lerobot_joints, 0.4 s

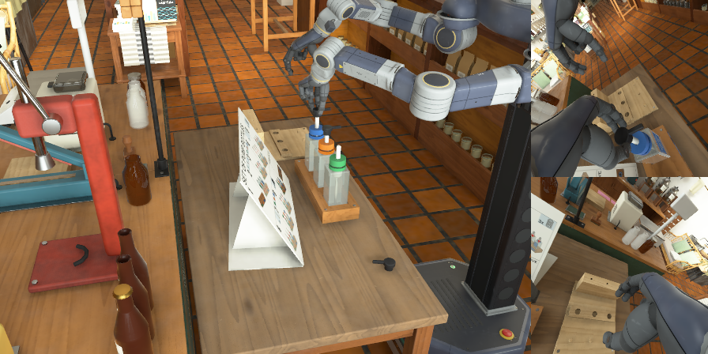R joints 61 94 -74 96 65 -84 54, 546 -322 295, 0 0 -100, 93 -36 0, 59, tips 15 10 125, 24 84 125, 6 84 125, -10 40 66, -21 39 59. L joints -4 89 -79 48 104 -68 -37, 545 -149 234, -2 0 -100, -8 100 1, 22, tips 15 -28 124, 23 -65 125, 6 -66 125, -10 -43 56, -22 -42 51. Torso joints 596. Base. Camera 995 1209 861, -17 -84 -52, -98 21 -2
{"right_j1.pos": 60.8, "right_j2.pos": 94.1, "right_j3.pos": -73.7, "right_j4.pos": 95.6, "right_j5.pos": 65.2, "right_j6.pos": -84.3, "right_j7.pos": 54.3, "right_grip.pos": 61, "right_thumb_x.pos": 14.9, "right_thumb_y.pos": 10.0, "right_thumb_z.pos": 124.8, "right_index_x.pos": 23.7, "right_index_y.pos": 83.9, "right_index_z.pos": 125.1, "right_middle_x.pos": 5.9, "right_middle_y.pos": 84.2, "right_middle_z.pos": 125.5, "right_ring_x.pos": -9.7, "right_ring_y.pos": 40.1, "right_ring_z.pos": 65.7, "right_little_x.pos": -21.5, "right_little_y.pos": 38.9, "right_little_z.pos": 59.3, "left_j1.pos": -3.9, "left_j2.pos": 89.3, "left_j3.pos": -79.0, "left_j4.pos": 47.6, "left_j5.pos": 104.3, "left_j6.pos": -68.1, "left_j7.pos": -37.2, "left_grip.pos": 23, "left_thumb_x.pos": 14.6, "left_thumb_y.pos": -28.3, "left_thumb_z.pos": 123.7, "left_index_x.pos": 23.4, "left_index_y.pos": -65.4, "left_index_z.pos": 125.0, "left_middle_x.pos": 6.1, "left_middle_y.pos": -65.5, "left_middle_z.pos": 124.9, "left_ring_x.pos": -9.9, "left_ring_y.pos": -43.0, "left_ring_z.pos": 55.9, "left_little_x.pos": -21.8, "left_little_y.pos": -41.7, "left_little_z.pos": 50.7, "t1.pos": 596.2, "forward.pos": 0.0, "left.pos": 0.0, "turn_left.pos": 0.0}

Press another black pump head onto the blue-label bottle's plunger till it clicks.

{"right_j1.pos": 60.7, "right_j2.pos": 94.0, "right_j3.pos": -73.8, "right_j4.pos": 95.5, "right_j5.pos": 65.2, "right_j6.pos": -84.3, "right_j7.pos": 54.2, "right_grip.pos": 62, "right_thumb_x.pos": 15.1, "right_thumb_y.pos": 10.0, "right_thumb_z.pos": 124.8, "right_index_x.pos": 23.7, "right_index_y.pos": 84.0, "right_index_z.pos": 125.1, "right_middle_x.pos": 6.1, "right_middle_y.pos": 85.2, "right_middle_z.pos": 125.5, "right_ring_x.pos": -9.8, "right_ring_y.pos": 40.0, "right_ring_z.pos": 65.7, "right_little_x.pos": -20.6, "right_little_y.pos": 38.9, "right_little_z.pos": 58.6, "left_j1.pos": -4.1, "left_j2.pos": 88.5, "left_j3.pos": -79.1, "left_j4.pos": 47.4, "left_j5.pos": 103.9, "left_j6.pos": -67.6, "left_j7.pos": -37.7, "left_grip.pos": 8, "left_thumb_x.pos": 15.3, "left_thumb_y.pos": -42.3, "left_thumb_z.pos": 119.8, "left_index_x.pos": 22.4, "left_index_y.pos": -58.0, "left_index_z.pos": 123.0, "left_middle_x.pos": 5.6, "left_middle_y.pos": -59.1, "left_middle_z.pos": 122.1, "left_ring_x.pos": -10.2, "left_ring_y.pos": -42.4, "left_ring_z.pos": 56.1, "left_little_x.pos": -21.2, "left_little_y.pos": -41.3, "left_little_z.pos": 51.0, "t1.pos": 596.2, "forward.pos": 0.2, "left.pos": 0.2, "turn_left.pos": 0.0}
